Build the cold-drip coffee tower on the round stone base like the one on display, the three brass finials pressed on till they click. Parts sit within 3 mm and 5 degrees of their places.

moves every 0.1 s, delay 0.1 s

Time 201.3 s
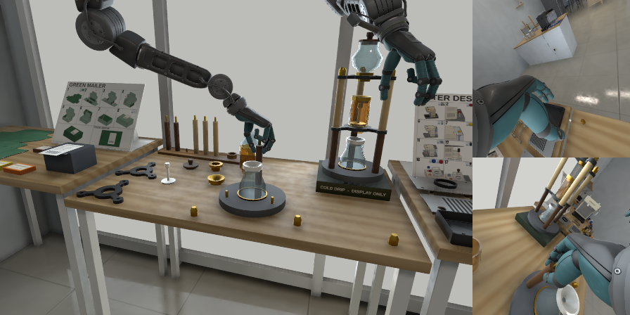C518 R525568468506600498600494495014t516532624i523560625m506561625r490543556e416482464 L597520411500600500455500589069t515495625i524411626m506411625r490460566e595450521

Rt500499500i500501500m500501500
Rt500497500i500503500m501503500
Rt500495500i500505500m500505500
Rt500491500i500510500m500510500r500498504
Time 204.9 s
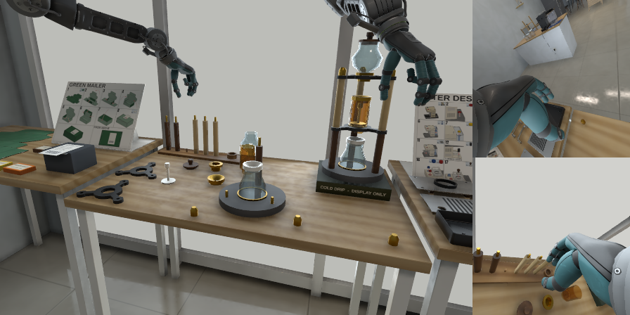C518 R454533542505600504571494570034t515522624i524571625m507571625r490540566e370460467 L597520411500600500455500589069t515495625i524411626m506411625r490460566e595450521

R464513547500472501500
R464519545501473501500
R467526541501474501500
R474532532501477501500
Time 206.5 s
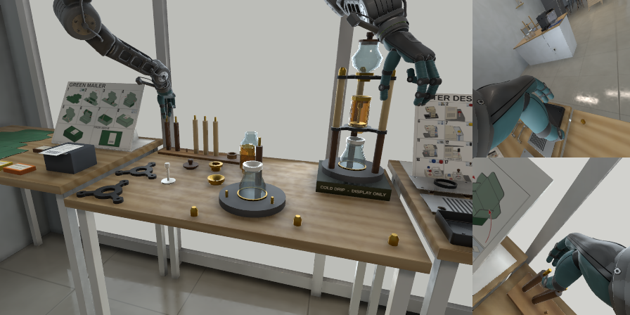C518 R429562573500600506505494600029t515525624i524568625m507569625r490540566e396473474 L597520411500600500455500589069t515495625i524411626m506411625r490460566e595450521

R499523501t500505500i500495500m500495500
R500514501i500495500m500495500
R501507500t500504500i500495500m500495500
Rt499500500i500495500m500494500
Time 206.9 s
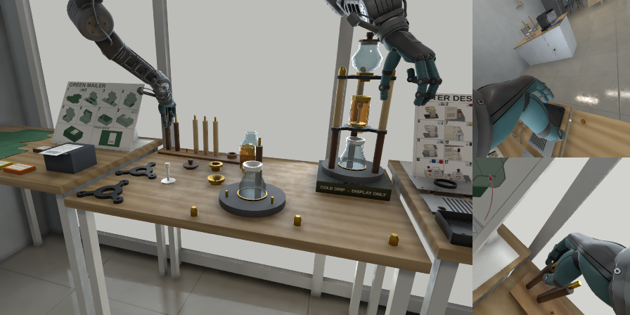C518 R429570574500600506505494600018t516530625i524562625m507563626r490540566e404474477 L597520411500600500455500589069t515495625i524411626m506411625r490460566e595450521

Rt500501500i500499500m500499500
Rt500510497i499498499m500497498r500500499
Rt501518495i499495498m499494497r500500497
R500499500t502522493i498492497m499491496
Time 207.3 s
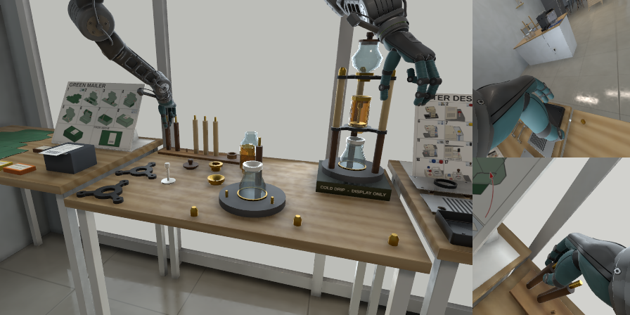C518 R429571574500600506505494600016t515531624i524561625m507561626r490540565e405474477 L597520411500600500455500589069t515495625i524411626m506411625r490460566e595450521

R500493501t502519494i498491497r500500497
R500487500t502519493i498490496m500489495r500500497
R500484499
R499484495r500500497
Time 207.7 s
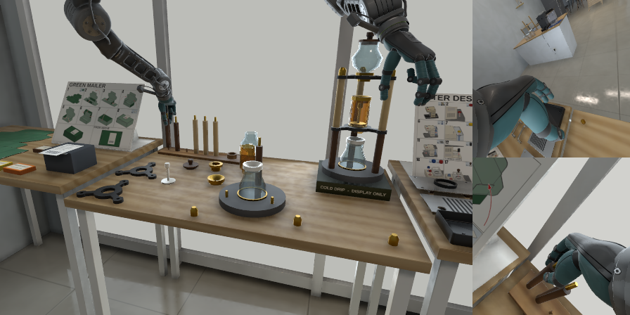C518 R429567574500600506505494600014t516532624i523560625m506561625r490540561e402474476 L597520411500600500455500589069t515495625i524411626m506411625r490460566e595450521

R497485483
R494487469i499490497r500501497
R495489454
R499489446500501500500e475505451
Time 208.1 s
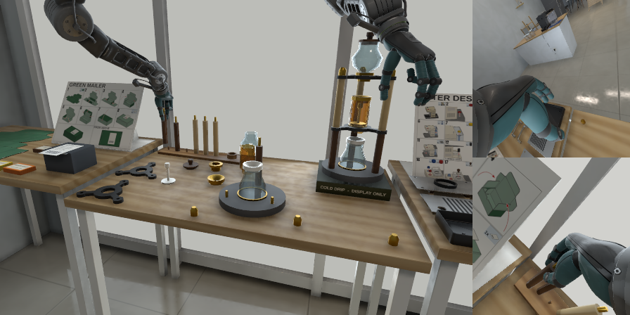C518 R427561564500600506505494600014t516532624i524560625m507561625r490541558e393475468 L597520411500600500455500589069t515495625i524411626m506411625r490460566e595450521

R505489441499507500500t501519494i498491497r500501499e473500451
R510490440499514500500e469492456
R514490440500519500500e469487463
R520491441500522500500r500501499
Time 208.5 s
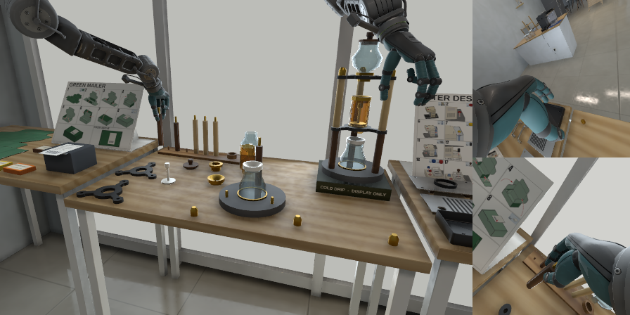C518 R429556539501600506519494598014t516532624i524560625m507561625r490542557e381475448 L597520411500600500455500589069t515495625i524411626m506411625r490460566e595450521

R526492443500523499500
R529492446500524499500
R532493447499525500500
R534494449499526500500
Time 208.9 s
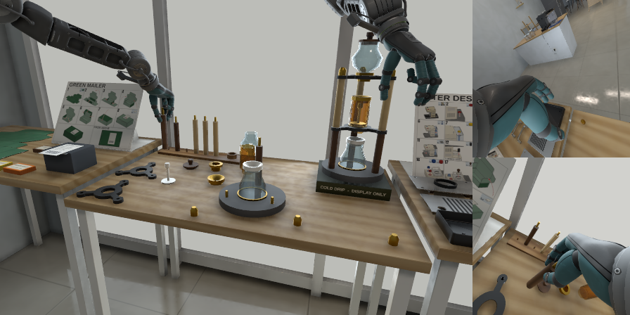C518 R441552515503600505551494586014t515532624i524560625m507561625r490543556e370468437 L597520411500600500455500589069t515495625i524411626m506411625r490460566e595450521

R537495451500527500500
R539496452500527500500
R541497453499527499500
R542498454499527499500
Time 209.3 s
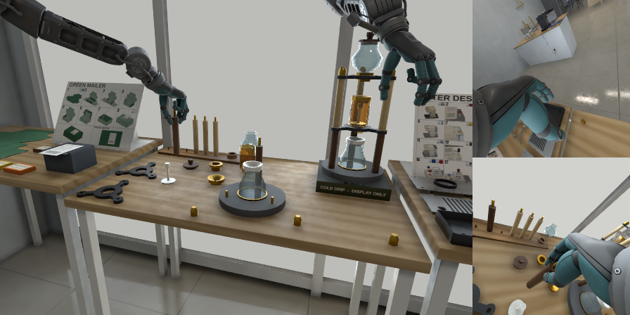C518 R457550493504600504580494559014t515532624i524560625m507561625r490543556e366464437 L597520411500600500455500589069t515495625i524411626m506411625r490460566e595450521

R542499455499527500500
R543501455499527500500
R543502456500526500500
R543504456500525500500
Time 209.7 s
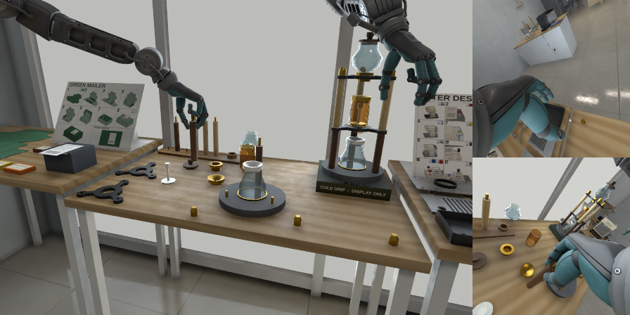C518 R475550473505600501597494523014t515532624i524560625m507561625r490543556e368465447 L597520411500600500455500589069t515495625i524411626m506411625r490460566e595450521

R543507455499525500500
R541509456499524499500
R535512461499521500500
R529513466499518500500
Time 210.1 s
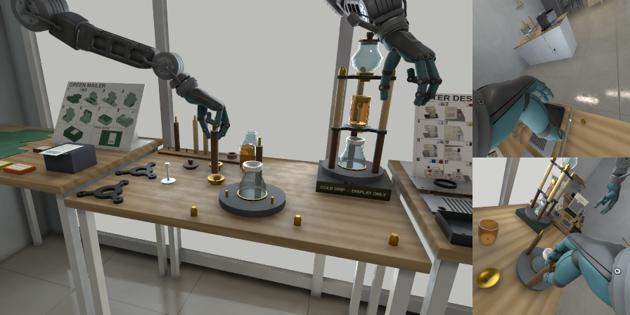C518 R492554454506600499599494487014t515532624i524560625m507561625r490543556e380471460 L598520411500600500455500589069t515495625i524411626m506411625r490460566e595450521

R520514477500514500500
R510513487500509500500
R504508495499505500500
hold
